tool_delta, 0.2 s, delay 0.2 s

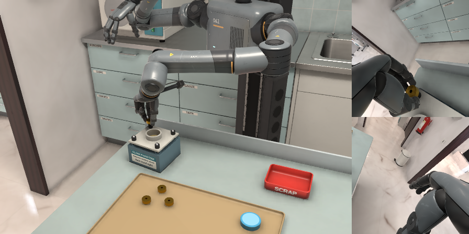R -216 382 1343, -1 100 0, -78 -1 -62, 96, tips 17 -13 122, 29 106 123, 6 107 125, -18 107 121. L -109 591 1052, 1 100 0, 46 0 -89, 21, tips 17 -28 123, 25 -65 124, 6 -65 124, -13 -40 66. Base. Camera 1570, -2 49 87, 100 3 0

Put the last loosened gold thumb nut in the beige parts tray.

R500499500500500500500t500500500 L502500499500500422483t501489497i500505499m500507498r500500498 B500500500
